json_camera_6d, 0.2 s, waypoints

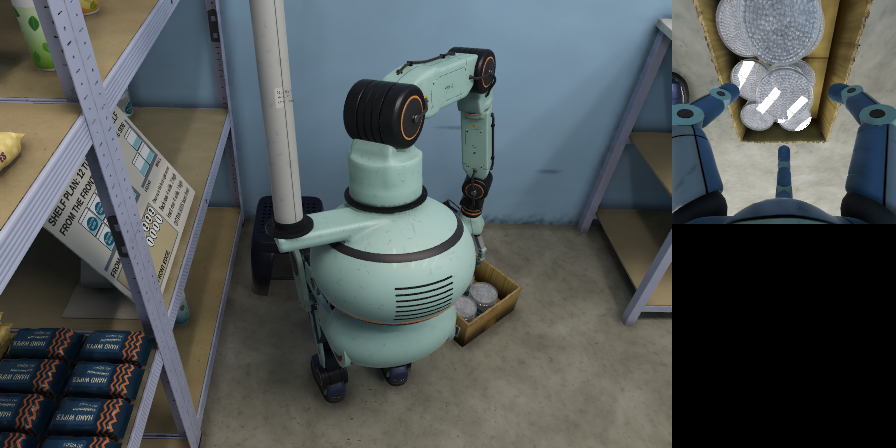R 387 76 1694, -2 75 66, 99 -8 11, 109, tips 0 -63 146, 54 31 147, -54 31 147. Base. Camera 1393, 2 -75 -66
{"arm": {"position": [0.387, 0.076, 1.694], "rotation": [-0.133, -0.660, 0.739, 0.991, -0.077, 0.110], "gripper": 0.109, "thumb": [0.000, -0.063, 0.146], "index": [0.054, 0.031, 0.147], "middle": [-0.054, 0.031, 0.147]}, "base": [0.000, 0.000, 0.000]}

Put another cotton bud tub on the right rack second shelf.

{"arm": {"position": [0.387, 0.094, 1.711], "rotation": [-0.133, -0.661, 0.739, 0.991, -0.078, 0.109], "gripper": 0.109, "thumb": [0.000, -0.062, 0.146], "index": [0.054, 0.031, 0.147], "middle": [-0.054, 0.031, 0.147]}, "base": [0.000, 0.000, 0.000]}
